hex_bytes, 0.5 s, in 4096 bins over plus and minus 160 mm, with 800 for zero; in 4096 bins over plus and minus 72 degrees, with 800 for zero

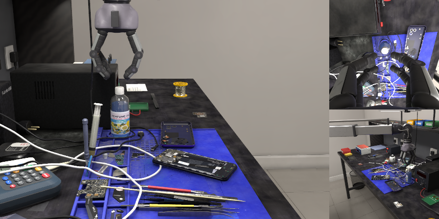R -104 144 818, -2 100 4, 100 2 3, 29, tips 18 -22 146, 18 23 146, -18 23 147, -18 -23 146. Camera 1087, 0 27 96, 100 -1 0

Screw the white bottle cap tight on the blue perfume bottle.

8028007D7800800800C48800800800800800800800800800800800800
